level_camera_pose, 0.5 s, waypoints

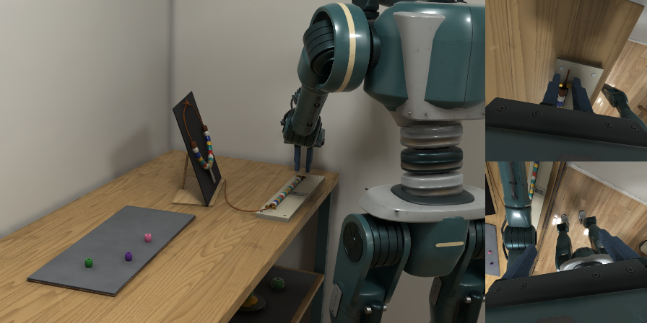R 299 240 1621, 0 100 0, 97 0 24, 110. L 199 562 1865, 0 100 -1, 94 0 -35, 22. Base. Camera 601, 1 28 96, 100 -4 0
R575560655500600500597500524110 L550640716500600499594500465022 B500500500

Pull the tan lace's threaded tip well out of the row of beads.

L550644716500600499594500465022
